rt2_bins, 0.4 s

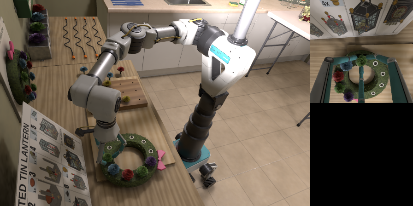R 643 113 64, 0 0 -100, -68 -73 0, 34, tips 0 -22 198, 20 12 199, -21 12 198. Camera 790 522 772, -45 -57 -68, -85 50 14

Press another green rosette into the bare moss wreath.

0 127 128 133 128 128 128 222 128 120 130 142 135 133 114 135 132
